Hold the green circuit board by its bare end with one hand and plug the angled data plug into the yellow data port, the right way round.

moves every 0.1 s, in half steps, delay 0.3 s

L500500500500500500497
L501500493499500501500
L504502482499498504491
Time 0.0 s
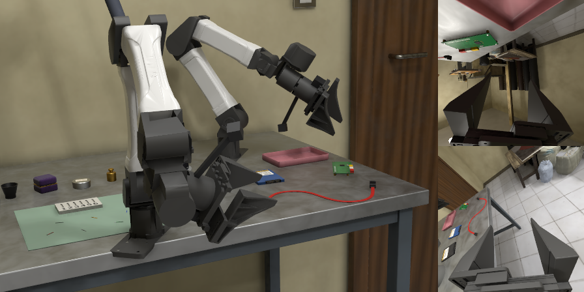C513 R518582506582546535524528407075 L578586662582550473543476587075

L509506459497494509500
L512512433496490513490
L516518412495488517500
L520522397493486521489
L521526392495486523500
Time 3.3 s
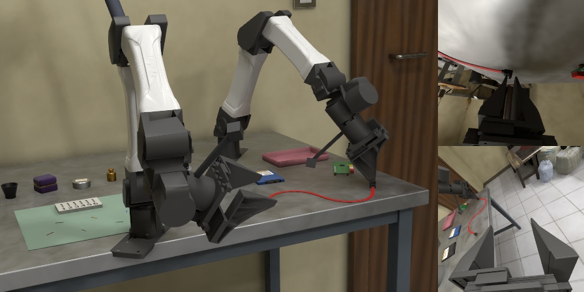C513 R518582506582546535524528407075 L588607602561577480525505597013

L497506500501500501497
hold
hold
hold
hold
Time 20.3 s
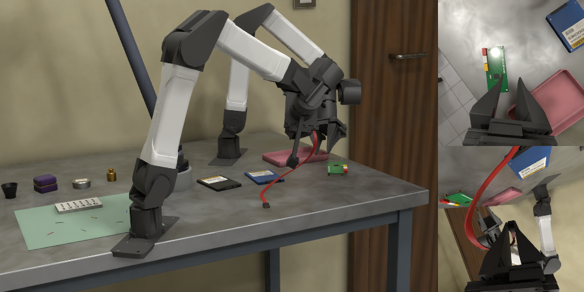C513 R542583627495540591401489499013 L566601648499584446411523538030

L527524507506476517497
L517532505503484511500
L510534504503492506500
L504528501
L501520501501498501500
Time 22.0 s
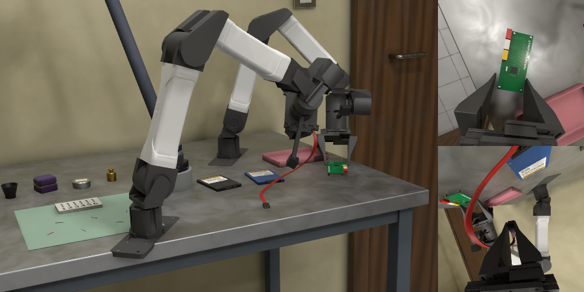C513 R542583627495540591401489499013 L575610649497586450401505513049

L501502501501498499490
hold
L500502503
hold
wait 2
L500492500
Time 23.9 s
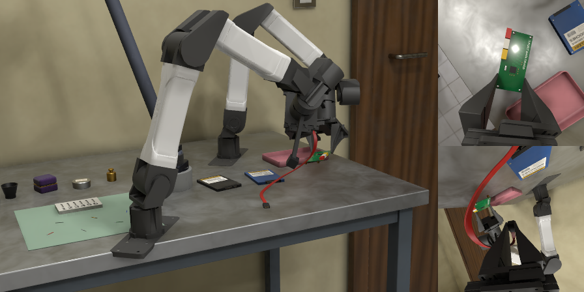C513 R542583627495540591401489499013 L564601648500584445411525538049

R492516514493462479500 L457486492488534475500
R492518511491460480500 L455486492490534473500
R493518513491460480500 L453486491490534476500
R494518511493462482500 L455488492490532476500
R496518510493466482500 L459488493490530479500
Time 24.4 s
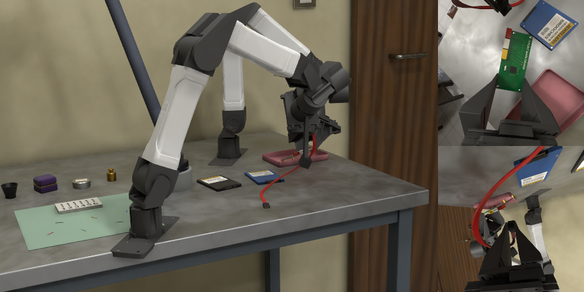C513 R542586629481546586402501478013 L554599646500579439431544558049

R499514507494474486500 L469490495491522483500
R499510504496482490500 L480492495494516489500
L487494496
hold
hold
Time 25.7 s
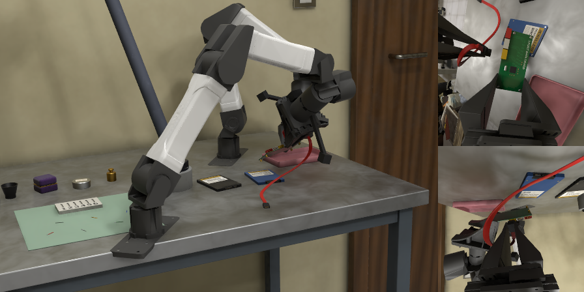C513 R540590632463556574416514448013 L544596645499575434460560569049

R492504514
R492502514501498501500
R492502511501498501500
hold
R497500506
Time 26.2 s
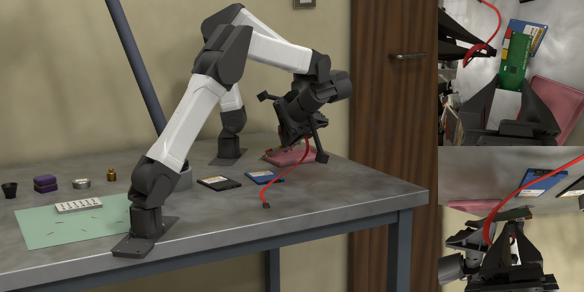C513 R538590635462556574417514446013 L544596645499575434460560569049

hold
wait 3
R499498504504500501500
R496496504
R493496504504498504500 L499494496497502500500
R493494501 L497492494494502500500
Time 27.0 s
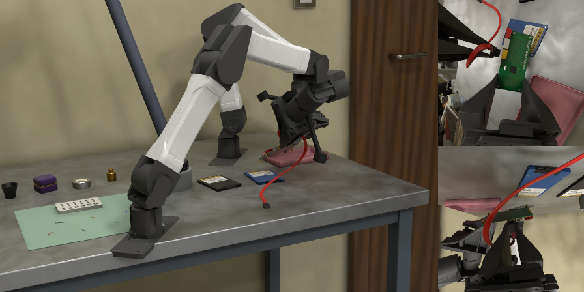C513 R537590636461556573417514446013 L543596645499575434460560569049

R492496503501498504500 L497490492492502500500
R490498502500500506500 L497490492
L497490492493500501500
hold
hold
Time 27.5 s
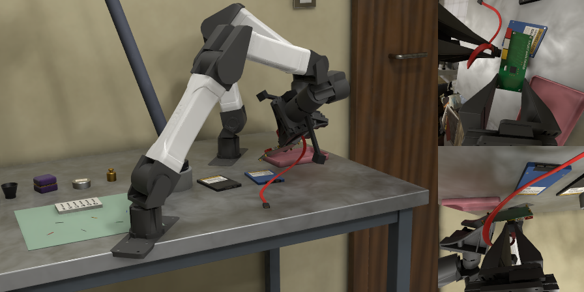C513 R537590636460554574417513445013 L543595645498574433460561569049

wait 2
R493500504 L504486487490498502500
R492500509501500501500 L508480483486496503500
R487502513504498501500 L511470477479494502500
R483502514 L514458469472492503500
R480502517506496503500 L517448460465490505500
R478502520506496506500 L521436456458488506500
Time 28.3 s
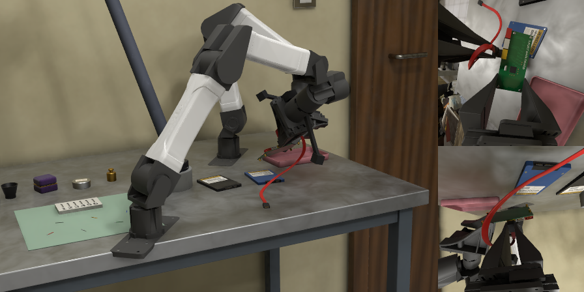C513 R536590637460553574417513446013 L543595644498574433460561569049

R475502520507496507500 L523428450451488508500
R472502520507494507500 L525418446446488509500
R472502520507492510500 L525410443442486508500
R469500520 L525404440439486508500
R471500519509492511500 L525406440441486509500
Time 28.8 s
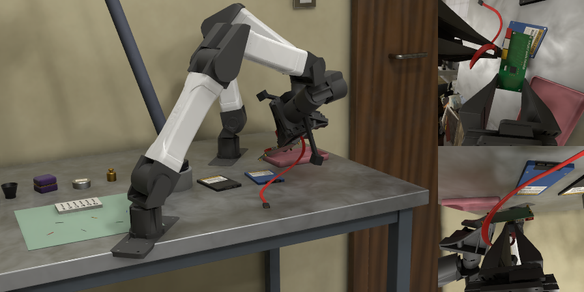C513 R535590637461553576416514447013 L543595644497573432460562568049

L526408442439486511500
L526408442
hold
R472500517507492510500 L525410443442486511500
R478502514504494507500 L522426452453488508500
R483500509501496504500 L518446462465490505500
R490500504500498503500 L511466474477494503500
R496500501497500500500 L507486487490496502500
R503500497496502499500 L500502503503500500500
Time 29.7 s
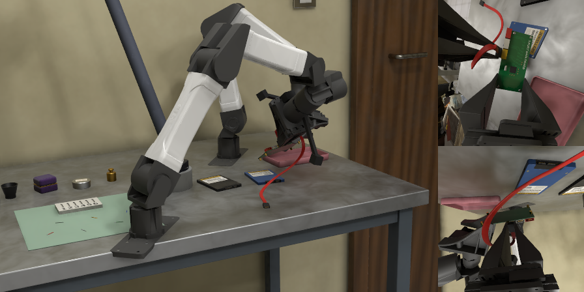C513 R535590638461552576417514447013 L543594644498573431460562567049

R510500493494504497500 L495516514513504498500
R508500491 L493518516513506498500
R506500494
hold
hold
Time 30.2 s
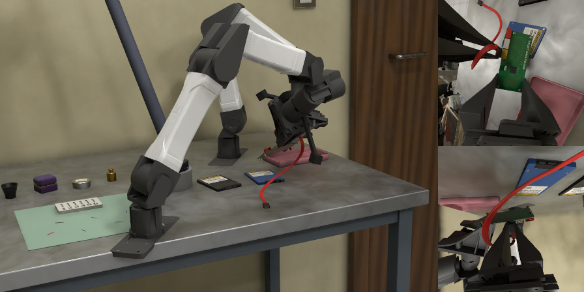C513 R536590637462554575416515447013 L543595645498575434460560569049

hold
R501500499 L499506504504502499500
R497500500500500500523 L501498499499500499500
R497500500 L501498499
hold
L500500500500500500500
hold
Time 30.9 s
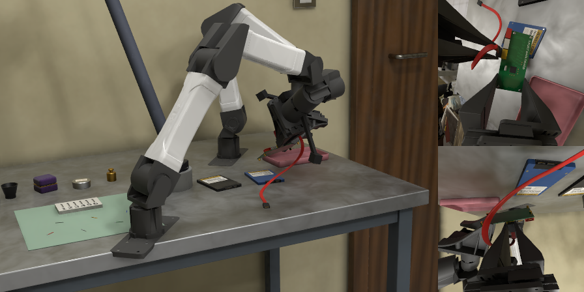C513 R536590637462555575416514447026 L543595645498575433460560569049

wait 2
R504492493
R508486483500500500503 L501500499
R515474470500500497500 L507500499500496503500
R524464459500498494500 L514502500501490507500
R528456449497496486500 L527504501504482513500
R530450443493496479500 L540508502506476517500
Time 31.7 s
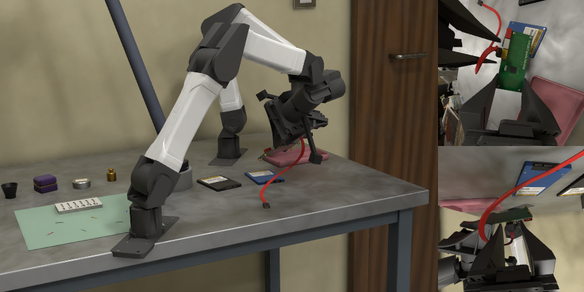C513 R536590636462555574416514447039 L543595645498574433461561569049

R530448443490494470500 L548510502507472521500
R530442446488494463500 L552514504507468524500
R529442450487494462500 L554514505509466525500
R528446454487494465500 L554516505509466525500
R521458464490494473500 L552516504509466525500
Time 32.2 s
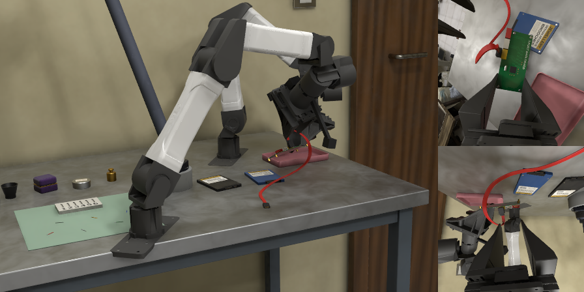C513 R542580625467562571420522444039 L550597645499577436445554564049

R514470477493496482500 L551516502507466524500
R508484486 L551514502507466524500
R504492493 L552514504509466525500
R501496496500500497500 L554512505509464525500
L552512506509464525500
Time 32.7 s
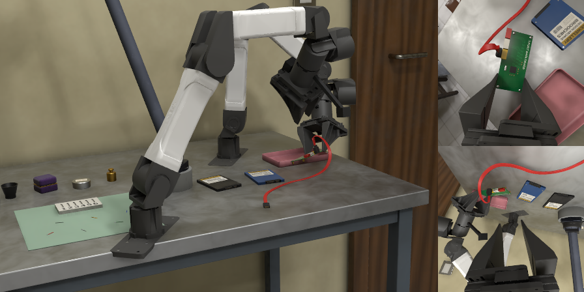C513 R547570616480574564429535438039 L562601646500581441421536549049

L550512507509466525500
L547516507507468524500
R501498499 L538518504507474521500
L528520503506480517500
L517520503503488511500
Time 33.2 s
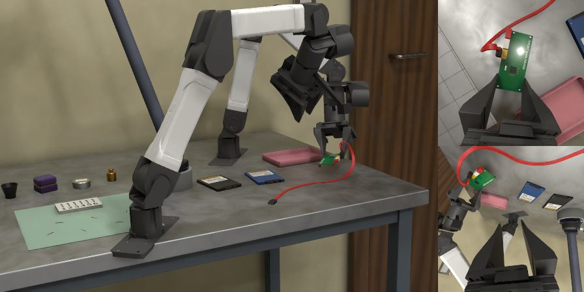C513 R548569615481574564430536438039 L574604647500585447405517527049

L507520501
L501518499
L501514499500498500500
hold
L500504500500498500523
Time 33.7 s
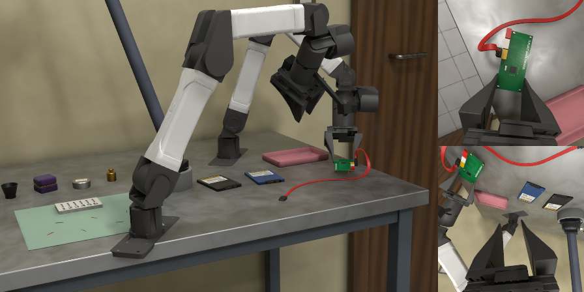C513 R548569615481574564430536438039 L580608648497586450401505514049

hold
hold
hold
hold
hold
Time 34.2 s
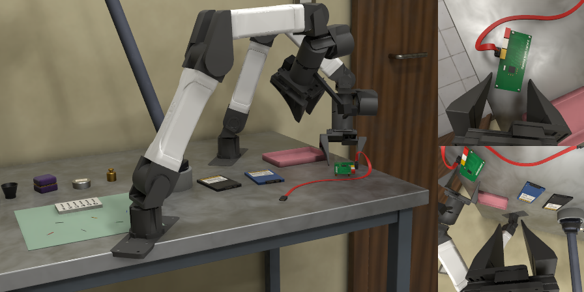C513 R548569615481574564430536438039 L579610648497586450401504514072

L506500500
L506492500
L507478501
L507456504
L506434508
L504416516
L502408521
L499422518
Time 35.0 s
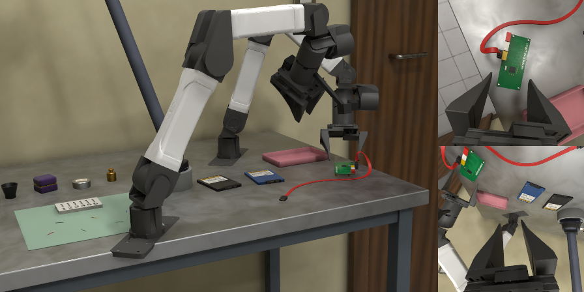C513 R548569615481574564430536438039 L580605648497586449401505513072

L496444513
L497470509
hold
hold
hold
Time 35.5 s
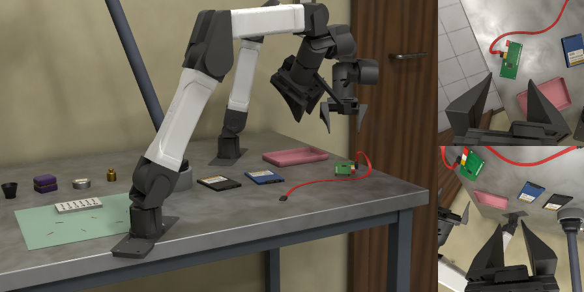C513 R548569615481574564430536438039 L580588652498586450401505513072

hold
hold
hold
hold
hold
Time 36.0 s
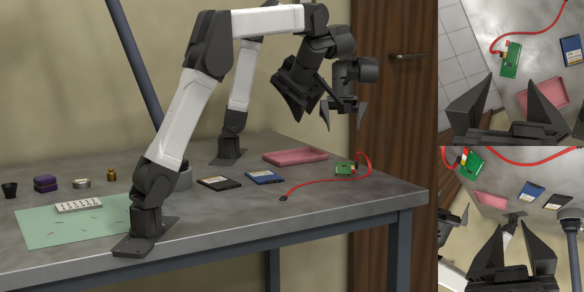C513 R548569615481574564430536438039 L580587652497586450401505513072

hold
hold
hold
hold
hold
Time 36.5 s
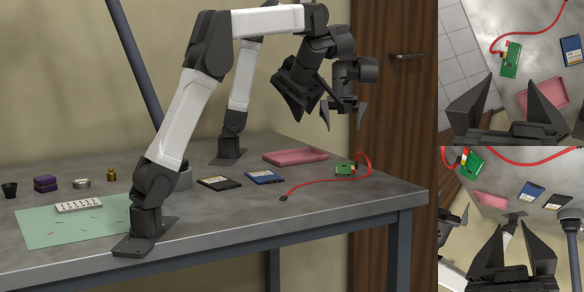C513 R548569615481574564430536438039 L580587652497586450401505513072

done
